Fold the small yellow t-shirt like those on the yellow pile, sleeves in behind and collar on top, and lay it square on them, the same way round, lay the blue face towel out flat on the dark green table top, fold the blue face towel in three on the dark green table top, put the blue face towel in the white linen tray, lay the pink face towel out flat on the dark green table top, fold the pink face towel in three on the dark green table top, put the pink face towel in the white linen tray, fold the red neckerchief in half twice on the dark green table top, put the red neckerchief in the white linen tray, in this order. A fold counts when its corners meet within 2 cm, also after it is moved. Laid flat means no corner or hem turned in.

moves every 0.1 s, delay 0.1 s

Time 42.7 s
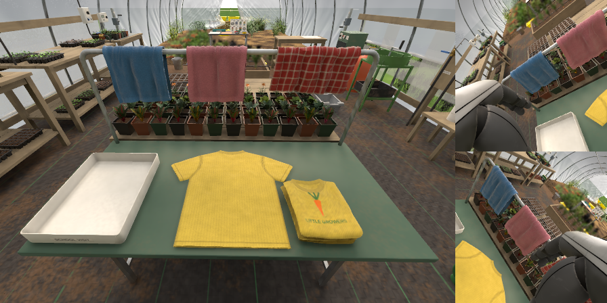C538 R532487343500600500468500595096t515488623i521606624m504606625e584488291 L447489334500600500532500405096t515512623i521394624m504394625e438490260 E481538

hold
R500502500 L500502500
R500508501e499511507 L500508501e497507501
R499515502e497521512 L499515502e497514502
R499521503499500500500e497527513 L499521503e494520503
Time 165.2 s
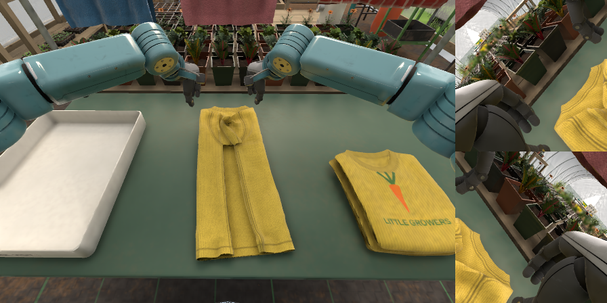C550 R524588377500599512472489595027t515526624i521568625m504569625e585543297 L478588374500600508481508402026t515473624i521432625m504431625e418541296 E500550

R498520513495494500500t501511497i500493498m500496499 L511521513497504500500t501491498i500506499m500503500
R497522511494493500500t500499500i500499500m500499500 L511522512497503500500t500499500i500501500m500501500
R498522509495495500500t500506499i500495499m500497499 L510522510497502500500t500495498i500503499m500502499
R499521506497498500500t499495502i500503501m500500501 L507521507498501500500t499505501i500498501m500501500
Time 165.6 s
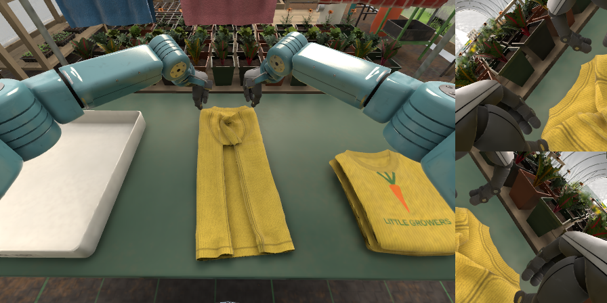C550 R523596381500600503464497593019t516531623i521564625m504567625e576547299 L483597379500600503476503403019t516468623i521435625m504433625e427545299 E500550

R500517503498500500500t500501500i500499500m500499500 L504517504498500500500
R499513501t500496501i500504501m500500501 L502512502m500500501
R500507501499500500500 L501506501499500500500
hold
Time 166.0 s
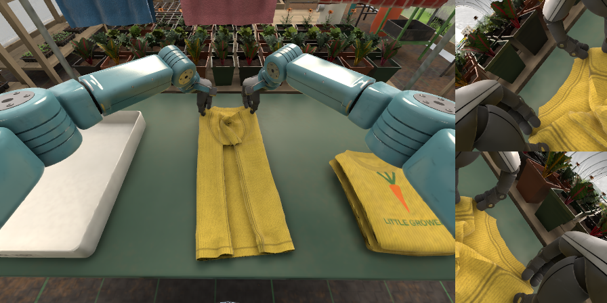C550 R522603383500600500463500593021t515529624i521565625m504566625e571550299 L484603380500600500476500403023t515472624i521434626m504433625e433549299 E500550

hold
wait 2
R500501500 L500501500
R500503500 L500503500
R500505499 L500505500
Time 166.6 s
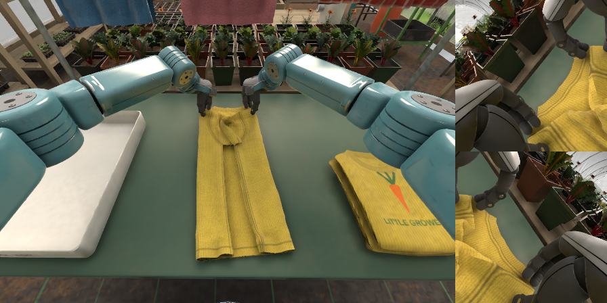C550 R523603383500600500463500593023t515528624i521566625m504566626e571550299 L484603380500600500476500403024t515472624i521434626m504433625e433549299 E500550

R500506500 L500506500
R500505500 L500505500
R499504500 L500504500
R500504500 L500504500
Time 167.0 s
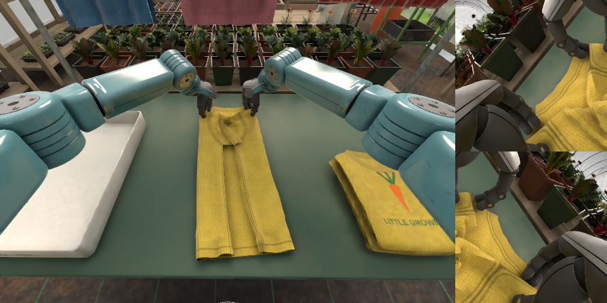C550 R522605383500600500463500593023t515528624i521566625m504566626e570551299 L484605380500600500476500403023t514472624i521434626m504433625e434550299 E500550

R500504500 L500504500
Rt500499501 Lt501501501
Lt502502501
Rt500498501
L500505500
Rt500498500
Lt502502500
hold
Rt500504500i500495500m500494500 Lt501496500i500506500m500505500
R501504499 L499504499
